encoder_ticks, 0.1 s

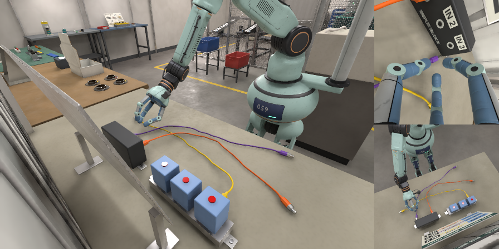R joints 33 44 104 -53 -40 88, 600 -270 57, 83 2 -56, 30 -86 41, 25, tips 0 -20 147, 18 10 147, -18 10 146. Torso joints 292. Base. Camera 914 287 432, -59 -59 -55, -69 72 -4
2427,2552,3235,1450,1596,3044,25,0,-20,147,18,10,147,-18,10,146,292,0,0,2048

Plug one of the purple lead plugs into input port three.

2430,2562,3242,1463,1584,3025,25,0,-20,147,18,10,147,-18,10,146,292,0,0,2048
